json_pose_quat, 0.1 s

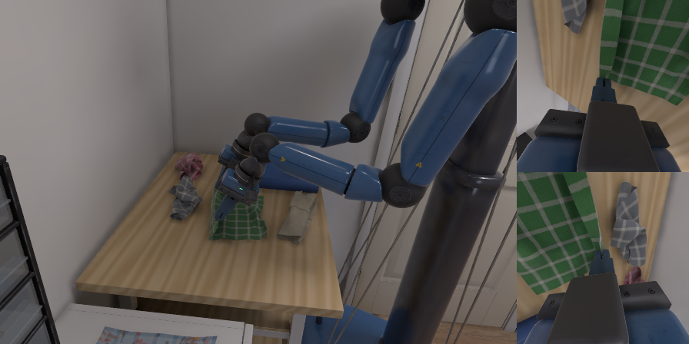R 564 -112 70, 47 4 -88, 88 1 47, 2. L 545 58 73, 47 1 -88, -88 -1 -47, 2. Base. Camera 480 828 583, -3 -90 -44, -100 0 6
{"right": {"position": [0.564, -0.112, 0.070], "rotation": [0.158, 0.680, 0.693, 0.183], "gripper": 0.002}, "left": {"position": [0.545, 0.058, 0.073], "rotation": [0.173, -0.691, 0.681, -0.169], "gripper": 0.002}, "base": [0.000, 0.000, 0.000]}

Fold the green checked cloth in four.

{"right": {"position": [0.547, -0.112, 0.070], "rotation": [0.154, 0.679, 0.695, 0.181], "gripper": 0.004}, "left": {"position": [0.524, 0.058, 0.072], "rotation": [0.173, -0.696, 0.677, -0.166], "gripper": 0.004}}
